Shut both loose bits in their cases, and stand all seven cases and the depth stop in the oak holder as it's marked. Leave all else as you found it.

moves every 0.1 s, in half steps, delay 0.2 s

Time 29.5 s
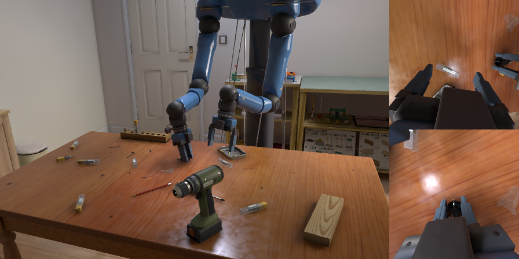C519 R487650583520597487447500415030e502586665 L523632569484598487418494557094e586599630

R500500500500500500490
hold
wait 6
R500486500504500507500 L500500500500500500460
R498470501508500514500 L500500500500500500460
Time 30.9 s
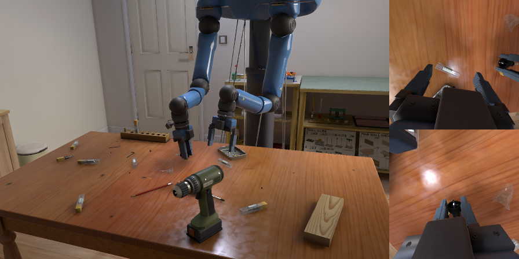C519 R486643583509599494447500415030e504584662 L523632569484598488418494557087e586599630

R406476497503494508500 L445510532531468490468
R389480496499492506500 L420512545545456486500
R396484497496492505500 L409512550550450483500
R414486498496492505500 L408512553552450481500
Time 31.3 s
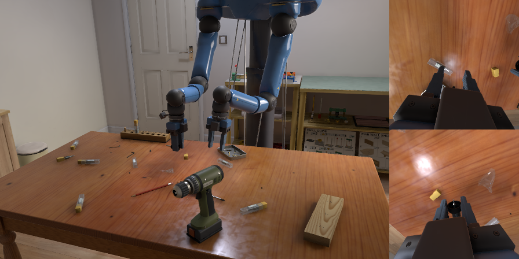C519 R471636582499600498451498413030e497579658 L514634574491600503408490539034e575594622

R442488498 L414510551550452485500
R468490501499498503500 L422506544544456487500
R486494500 L442502532532466491500
L465500520520478494500
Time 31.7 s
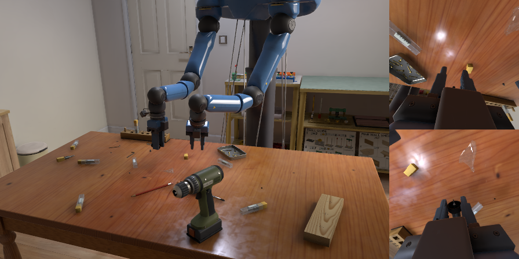C519 R454633581497600496455495411030e490575656 L494636585496592538400495500034e558583611

L484502508511490498500
L495500503
hold
hold
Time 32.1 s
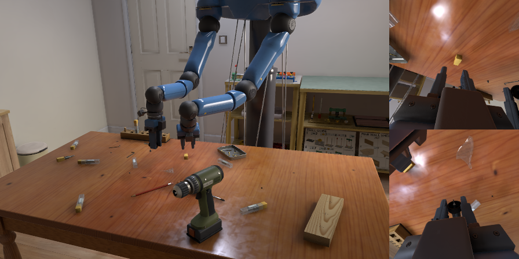C519 R453633581496600496455495411030e490574655 L487637589493586550401501486034e554579608

R501500502
hold
hold
hold
hold
